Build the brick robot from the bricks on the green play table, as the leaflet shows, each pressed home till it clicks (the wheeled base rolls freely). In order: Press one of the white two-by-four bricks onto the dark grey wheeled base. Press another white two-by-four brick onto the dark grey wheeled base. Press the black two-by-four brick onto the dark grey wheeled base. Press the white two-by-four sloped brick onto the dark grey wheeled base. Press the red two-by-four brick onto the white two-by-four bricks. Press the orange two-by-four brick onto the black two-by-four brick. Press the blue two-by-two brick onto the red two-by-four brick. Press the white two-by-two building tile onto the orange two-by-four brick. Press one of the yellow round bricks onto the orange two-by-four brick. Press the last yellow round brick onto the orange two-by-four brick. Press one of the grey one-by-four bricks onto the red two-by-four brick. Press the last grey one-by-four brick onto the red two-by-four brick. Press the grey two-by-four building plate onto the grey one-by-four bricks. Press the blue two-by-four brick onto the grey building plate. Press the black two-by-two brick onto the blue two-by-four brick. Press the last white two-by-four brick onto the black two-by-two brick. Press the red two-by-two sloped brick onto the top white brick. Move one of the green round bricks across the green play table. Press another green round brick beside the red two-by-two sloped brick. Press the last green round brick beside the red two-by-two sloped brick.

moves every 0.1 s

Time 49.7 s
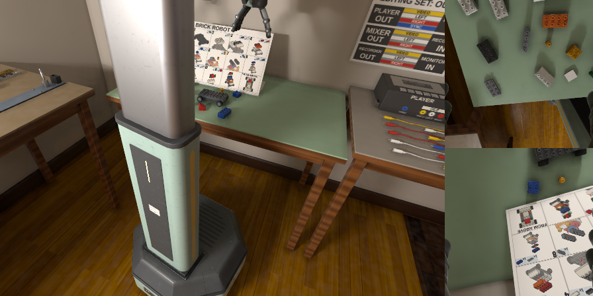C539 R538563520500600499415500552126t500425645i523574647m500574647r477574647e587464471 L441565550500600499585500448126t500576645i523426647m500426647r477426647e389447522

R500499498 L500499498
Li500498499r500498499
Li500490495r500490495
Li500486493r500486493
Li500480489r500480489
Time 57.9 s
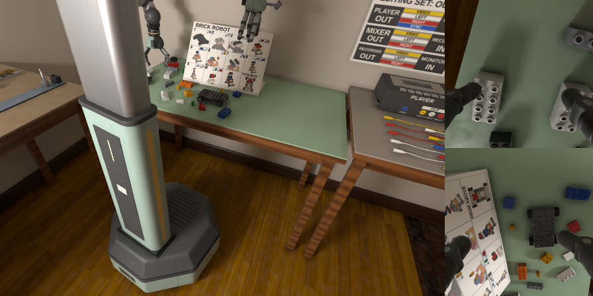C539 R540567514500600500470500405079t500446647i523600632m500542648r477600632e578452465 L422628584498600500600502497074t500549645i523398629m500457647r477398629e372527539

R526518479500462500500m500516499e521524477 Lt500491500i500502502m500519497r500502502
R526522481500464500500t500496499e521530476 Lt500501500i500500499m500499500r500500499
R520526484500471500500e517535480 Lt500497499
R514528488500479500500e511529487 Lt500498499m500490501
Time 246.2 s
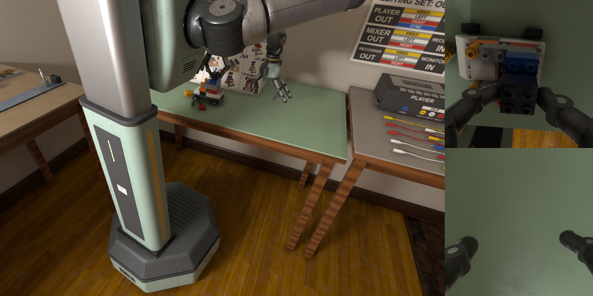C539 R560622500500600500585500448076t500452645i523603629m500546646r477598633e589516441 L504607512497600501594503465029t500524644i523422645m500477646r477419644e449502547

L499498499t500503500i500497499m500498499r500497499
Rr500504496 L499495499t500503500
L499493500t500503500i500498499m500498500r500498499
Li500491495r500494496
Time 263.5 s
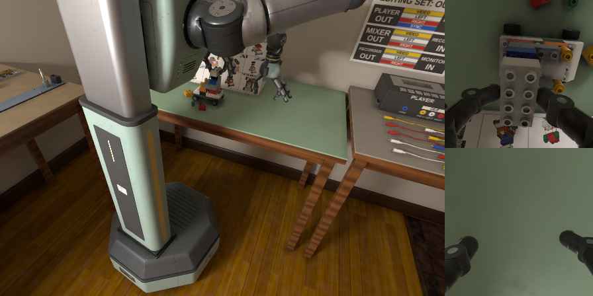C539 R560622500500600500585500448076t500452645i523603629m500546646r477603629e589516441 L504603512502600499406502535030t500524644i523423645m500477646r477423645e445505550

L499490500t500507501i500490495m500494500r500490495
L498481498500502500500t500509501i500486493m500493500r500486492
L493477491500513500500t500506501i500486492m500495501r500483490e494482494
L489477483500525500500t500503501i500487492r500487491
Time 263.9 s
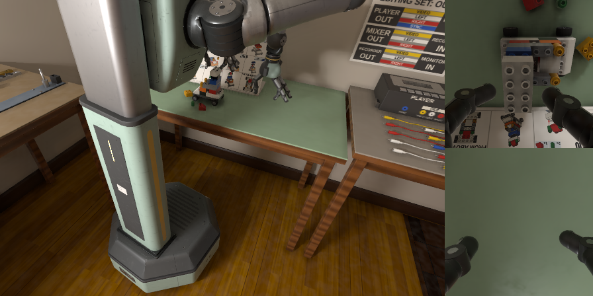C539 R560622500500600500585500448076t500452645i523603629m500546646r477603629e589516441 L502595509502600499412502547043t500531645i523408638m500471646r477406637e443500549

L486488478500532500500i500489492r500489492
L484502477500535500500i500491493
L485514477500536500500r500493494
L485523477500535500500i500497497r500496496e513506496
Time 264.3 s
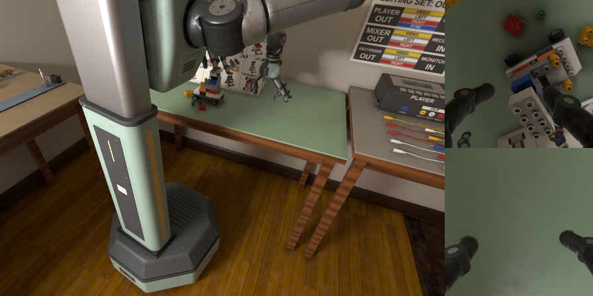C539 R560622500500600500585500448076t500452645i523603629m500546646r477603629e589516441 L497596501501600499443502582044t500532645i523399631m500470647r477400631e444497547

L486532478500532500500
L487540480500530500500
L489547485500524500500i500497497
L492550489500517500500
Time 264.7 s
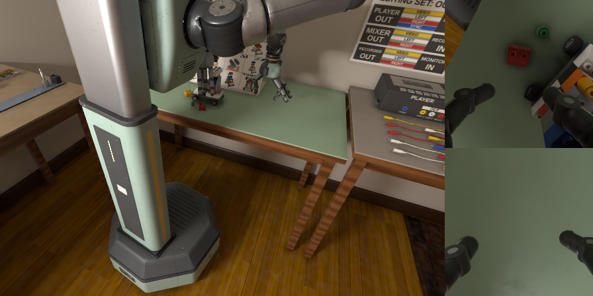C539 R560622500500600500585500448076t500452645i523603629m500546646r477603629e589516441 L491616492500600498487502599044t500532645i523400632m500470647r477398629e453505546

L495545493500510500500e521529498
L497536497500505499500
L498520499
L498506500
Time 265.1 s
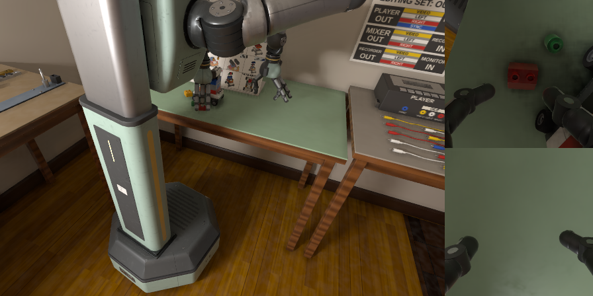C539 R560623500500600500585500448076t500452645i523603629m500546646r477603629e589516441 L491629491500600498494502600044t500532645i523400631m500470647r477398629e460516545

hold
L499499499
L499500499t500499500i500498498
L499506501i500496497m500501500
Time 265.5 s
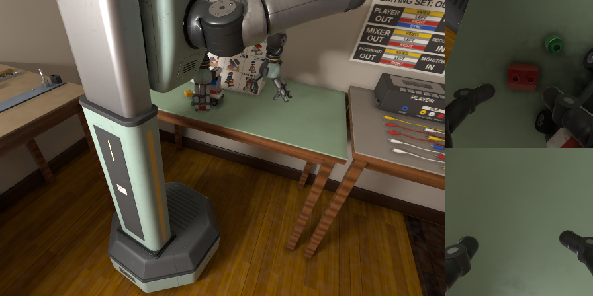C539 R560622500500600500585500448076t500452645i523603629m500546646r477603629e589516441 L491630491500600498493502600044t500532645i523400631m500470647r477398629e460516545

L498513502
L498514501i500497497
L498511500i500499499
L499505500
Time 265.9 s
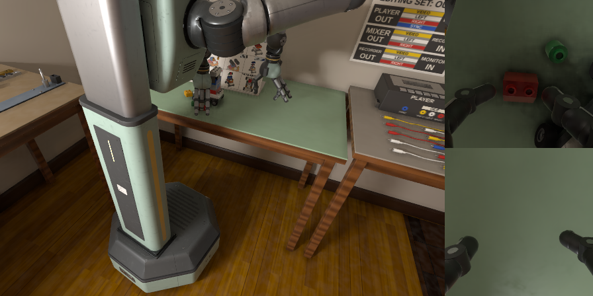C539 R560623500500600500585500448076t500452645i523603629m500546646r477603629e589516441 L490635491500600498493502600043t500531645i523397629m500471647r477398629e461521546

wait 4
L499500500
hold
hold
hold
L499500500t500496500m500504500
Lt500493500m500507500
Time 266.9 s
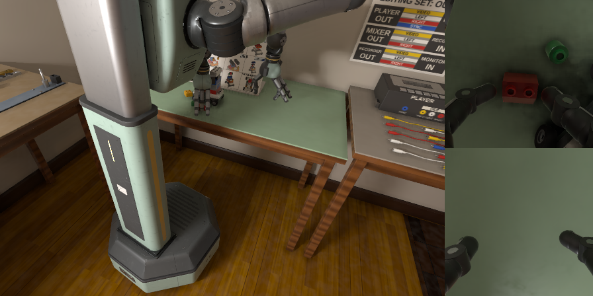C539 R560622500500600500585500448076t500452645i523603629m500546646r477603629e589516441 L490636491500600498493502600040t500530645i523397629m500472647r477398629e461521546

L499500500t500490500m500510500
Lt500497500m500502500
Lt500492498i500503503m500511497r500502502
Lt500483494i500506505m500525490r500504504
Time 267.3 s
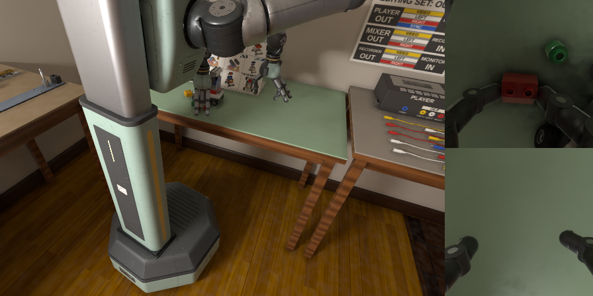C539 R560622500500600500585500448076t500452645i523603629m500546646r477603629e589516441 L490636491500600498493502600028t500524645i523398630m500478646r477398630e461521546

Lt500474489i500506505m500537481r500506505
L498493500t500474489i500506505m500536481r500506505
L498482500i500506505m500537481r500506505
L498465501500504500500i500506505r500506505e488471500
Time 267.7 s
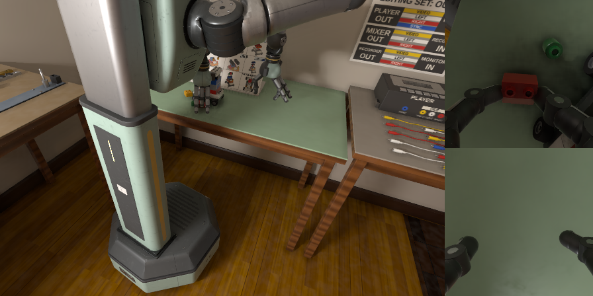C539 R560623500500600500585500448076t500452645i523603629m500546646r477603629e589516441 L490630492500600498494502600025t500522644i523405636m500480646r477404635e460519546

L497450503500509500500t500475489i500507505r500507505e480459499
L495444507500517500500
L492446510500525500500
L492451513500531501500i500503502r500504502
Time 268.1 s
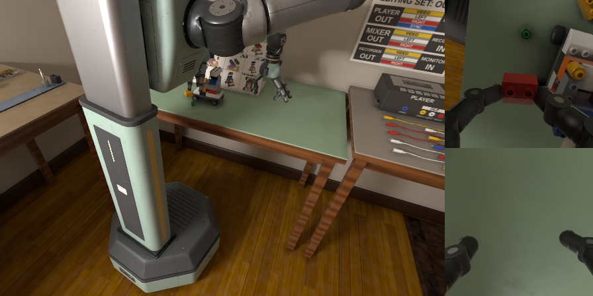C539 R560623500500600500585500448076t500452645i523603629m500546646r477603629e589516441 L489609494500600498518502598025t500522644i523411640m500480646r477411640e448500546

L494457513500535501500i500503502r500505503
L495462513500537500500e470473495
L496467513501538500500r500505503
L497471512501539500500
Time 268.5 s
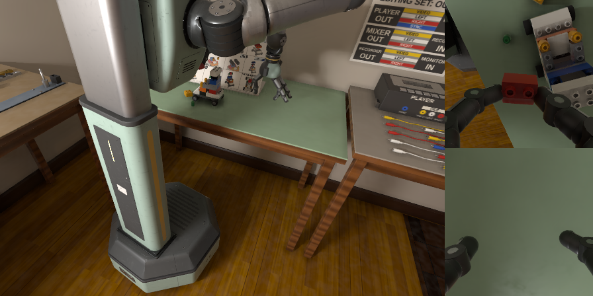C539 R560622500500600500585500448076t500452645i523603629m500546646r477603629e589516441 L487591501499600499573501569025t500522644i523414642m500480646r477416643e435488545

L498474511500539501500
L499477510500539501500
L501480510500539500500e487486491
L502482509501540500500
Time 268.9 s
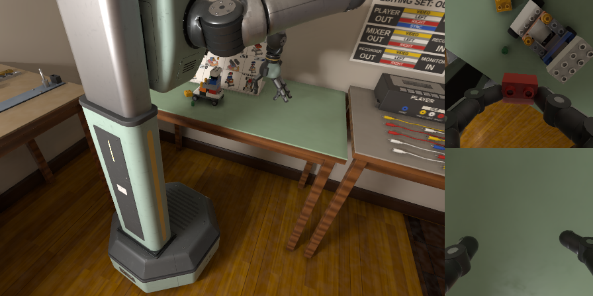C539 R560623500500600500585500448076t500452645i523603629m500546646r477603629e589516441 L487581506498600500599502517025t500522644i523414642m500480646r477418644e428482542

L502484508501540500500
L504486508500540500500
L504488507500539500500
L506490507500539500500e499490491
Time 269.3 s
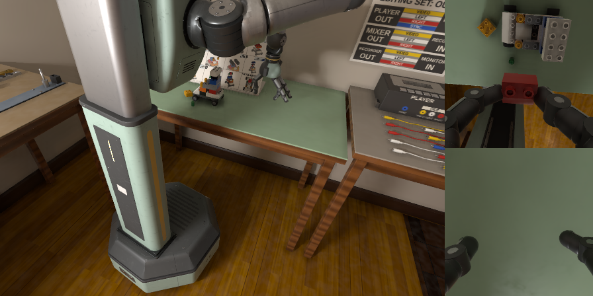C539 R560622500500600500585500448076t500452645i523603629m500546646r477603629e589516441 L489576509498600501591502458025t500522644i523414642m500480646r477418644e425478539

L507493505500540500500e501491490
L508495504501540500500e503493491
L509497504501540500500e505495493
L510500503500539500500e508496494
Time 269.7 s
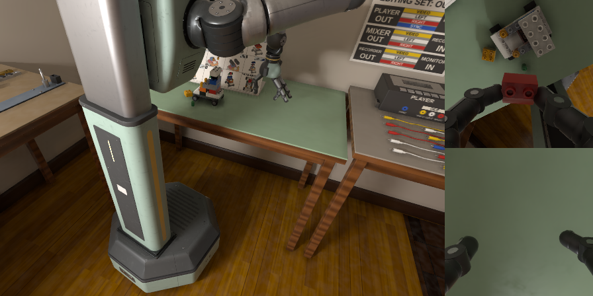C539 R560622500500600500585500448076t500452645i523603629m500546646r477603629e589516441 L493574511499600502556502417025t500522644i523414642m500480646r477418644e426474534

L511504502500539500500e510498494
L513508502500540499500e513500495
L514514501500539499500e517502496
L515525500500536500500
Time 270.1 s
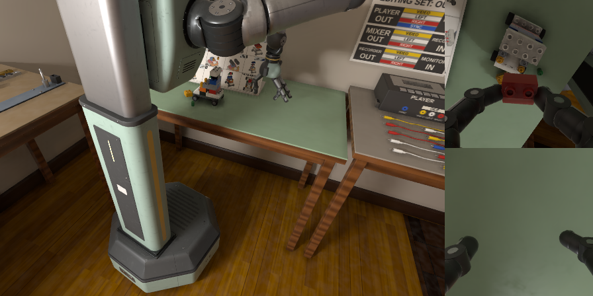C539 R560622500500600500585500448076t500452645i523603629m500546646r477603629e589516441 L500579512500600502493502400025t500522644i523414642m500480646r477418644e431474532

L514535499500533500500
L510536499500522499500
L504532499500511499500
L500519499
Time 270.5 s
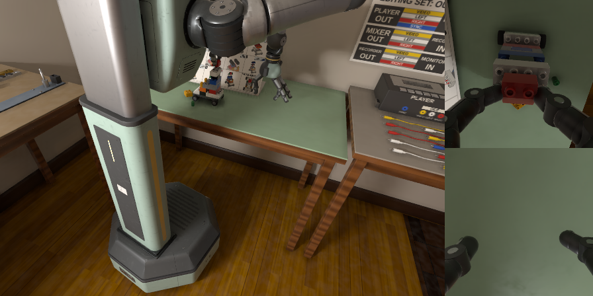C539 R560623500500600500585500448076t500452645i523603629m500546646r477603629e589516441 L504594512500600501465501406025t500522644i523414642m500480646r477418644e442480533

L498505499
L498499499
hold
hold
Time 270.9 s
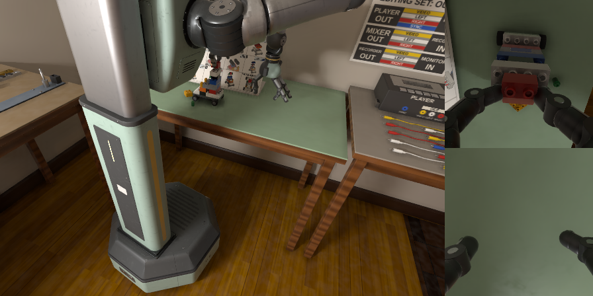C539 R560622500500600500585500448076t500452645i523603629m500546646r477603629e589516441 L504595512501600502465502406025t500522644i523414642m500480646r477418644e443481534

L499502499
L498505499
L498504499
hold
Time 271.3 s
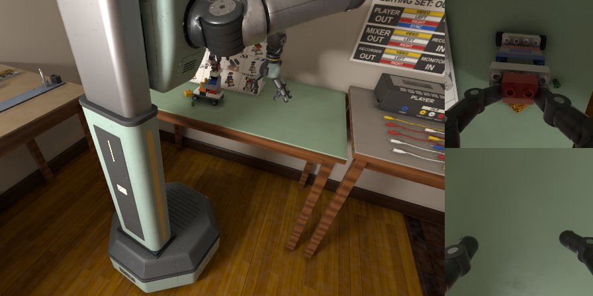C539 R560623500500600500585500448076t500452645i523603629m500546646r477603629e589516441 L504596512501600502466502406025t500522644i523414642m500480646r477418644e444481534

L499501499
L499503499500501500500
L498504500
L497506500500500500500
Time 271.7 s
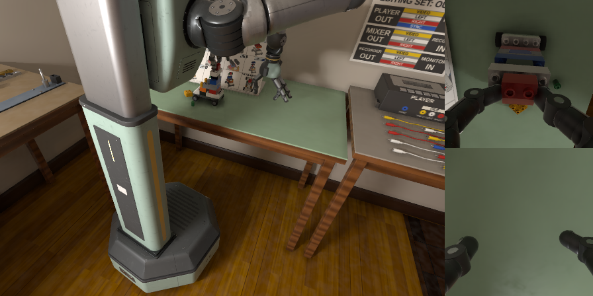C539 R560622500500600500585500448076t500452645i523603629m500546646r477603629e589516441 L504597511501600502465502406025t500522644i523414642m500479646r477418644e444482534

L497509500
L497511500
hold
hold
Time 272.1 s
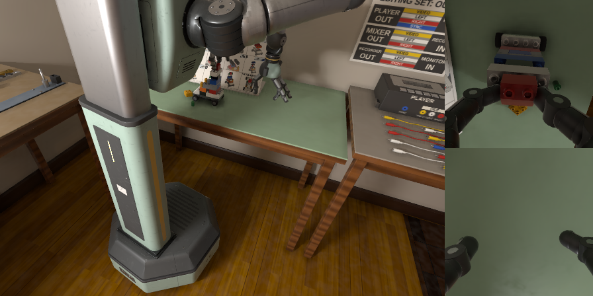C539 R560622500500600500585500448076t500452645i523603629m500546646r477603629e589516441 L504597511501600502465502406024t500521644i523414642m500479645r477418644e444482534

L498504501
L499499501
L499497501
L499496500
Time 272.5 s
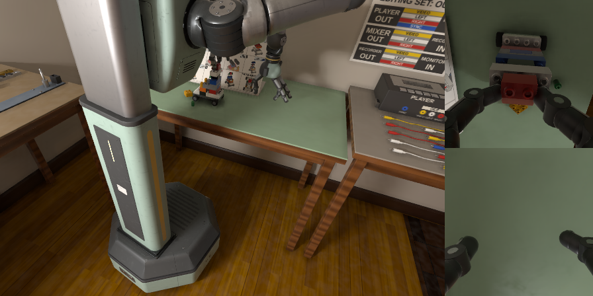C539 R560623500500600500585500448076t500452645i523603629m500546646r477603629e589516441 L504597512501600502465502406025t500522644i523414642m500479646r477418644e444482534

hold
hold
hold
hold
L499500500
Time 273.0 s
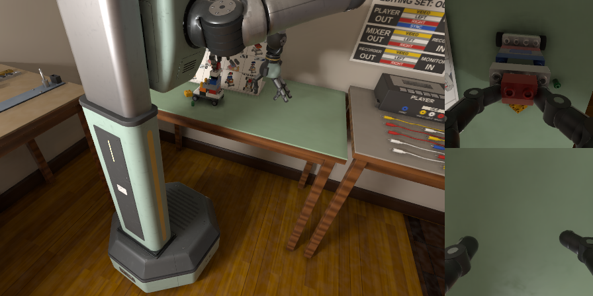C539 R560622500500600500585500448076t500452645i523603629m500546646r477603629e589516441 L504596512501600502465502406025t500522644i523414642m500479646r477418644e444482534

L499501499
hold
hold
L499501500
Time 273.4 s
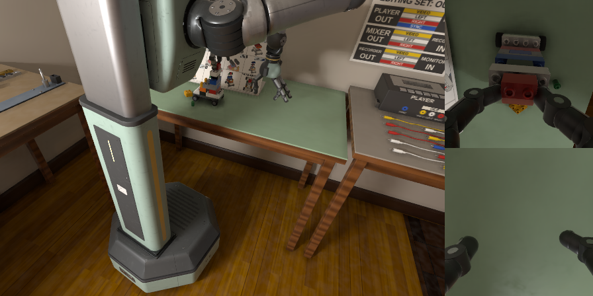C539 R560622500500600500585500448076t500452645i523603629m500546646r477603629e589516441 L504596511501600502465502406025t500522644i523414642m500479646r477418644e444482534

L499503500
L498505500
L497506500
L497508500
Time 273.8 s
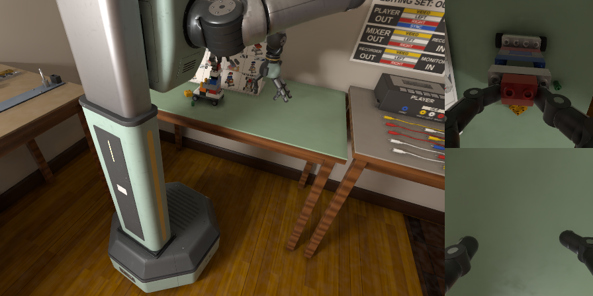C539 R560622500500600500585500448076t500452645i523603629m500546646r477603629e589516441 L504598511501600502465502406025t500521644i523414642m500479646r477418644e445482535

L497509499
L497509500
hold
hold
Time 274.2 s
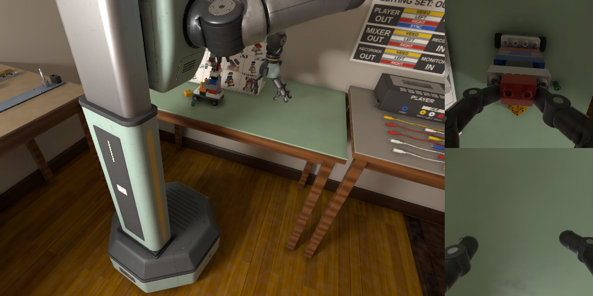C539 R560622500500600500585500448076t500452645i523603629m500546646r477603629e589516441 L504598511501600501465502406025t500521643i523414642m500479646r477418644e445483535

L498503500t500478491m500535483
L499499500t500490497m500517495
L499499500t500500499m500500501
Lt500500499m500499500
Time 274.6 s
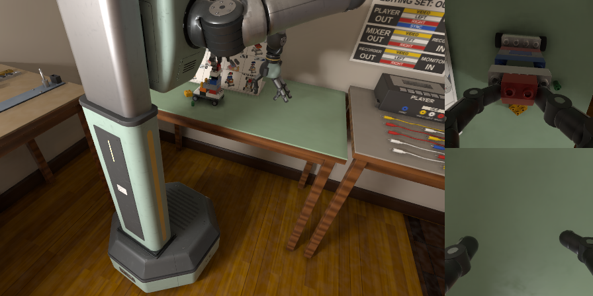C539 R560623500500600500585500448076t500452645i523603629m500546646r477603629e589516441 L504598511500600501465501406026t500522644i523414642m500478646r477418644e445483535

Lt500500499
Lm500500499
L498498501t500501500m500499500
L497496502t500503500m500497500
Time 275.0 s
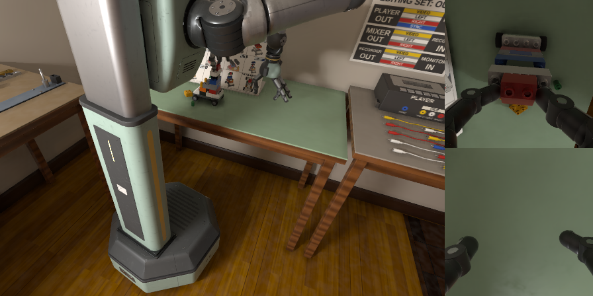C539 R560622500500600500585500448076t500452645i523603629m500546646r477603629e589516441 L504598512501600502465502406030t500524643i523414642m500476646r477418644e445482535

Lm500497500
Lt500503500m500498500
hold
Lt500501500i500497498r500496498
Lt500501501i500484487m500501500r500479485
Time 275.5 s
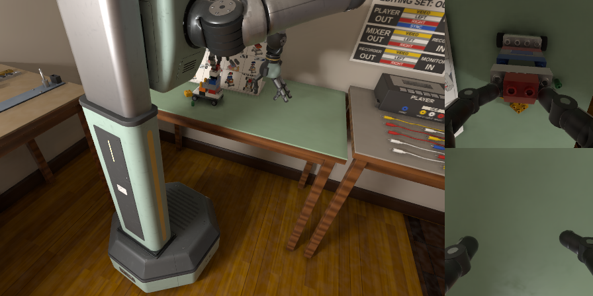C539 R560622500500600500585500448076t500452645i523603629m500546646r477603629e589516441 L504597512501600502465502406036t500527644i523413641m500474646r477417644e444482535

Lt500497501m500505500
L499501499t500493501m500508500
Lt500491501i500494495m500504500
Lt500499500m500505500r500498498
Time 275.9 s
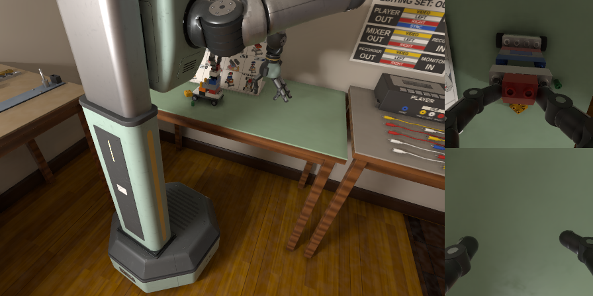C539 R560622500500600500585500448076t500452645i523603629m500546646r477603629e589516441 L504597512501600502465502406028t500524645i523398629m500478647r477398630e444482535

Lt500493497i500501501m500514495r500501501
Lt500484493i500504504m500529487r500504503
L498502500t500475488i500506505m500538479r500506505
L497504500t500475489i500506505m500536481r500506505
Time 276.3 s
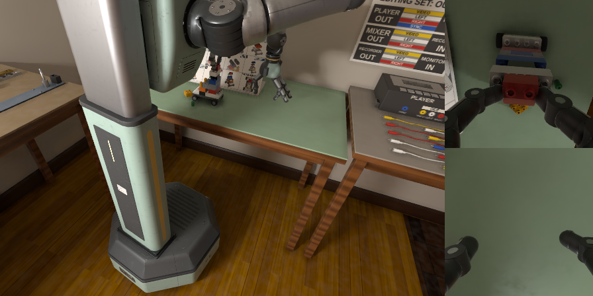C539 R560622500500600500585500448076t500452645i523603629m500546646r477603629e589516441 L504598512501600502465502406025t500523644i523401633m500480646r477402633e444482535

L497505500t500475489i500506505m500536481r500506505e503501499
L497507500t500476490i500506505m500537481r500506505
Li500507505r500507505
L497507500
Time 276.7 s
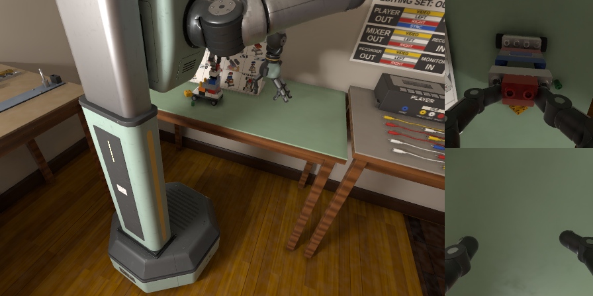C539 R560622500500600500585500448076t500452645i523603629m500546646r477603629e589516441 L504598512501600502465502406025t500522644i523409638m500480646r477409638e444482534

Li500505503
Li500506503r500504502
Li500506504r500504503
L498506500t500483494i500503502m500527489r500503502
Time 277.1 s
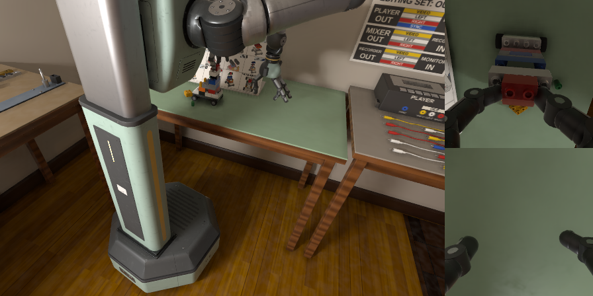C539 R560623500500600500585500448076t500452645i523603629m500546646r477603629e589516441 L503598512501600501465502406025t500522644i523415642m500480646r477413641e444482535

L499503500t500495499i500498499m500509498r500499499
L499500500t500501500i500496497m500500501r500498498
L499499500r500499499
Lm500499500r500495497
